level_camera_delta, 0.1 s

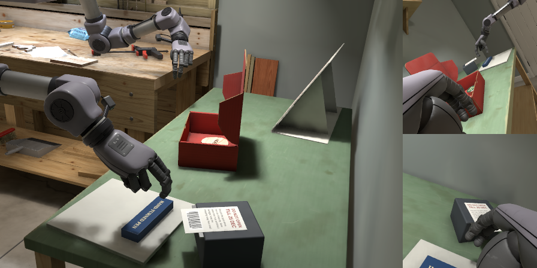R -86 419 700, 23 94 24, 88 -10 -47, 66, tips 15 6 125, 24 87 126, 5 87 125, -11 40 66, -27 37 59. L -73 373 1419, -2 92 -39, -19 38 91, 33, tips 15 -23 124, 23 -70 125, 5 -71 126, -11 -40 66, -27 -38 60. Base. Camera 515, 2 39 92, 100 -5 0

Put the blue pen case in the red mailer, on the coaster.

R500500501500500500501t500500500i500500500m500500500r500500499l500500499 L500500500500500500499t500500500i500500500m500499500r500500499l500500500 B500500500
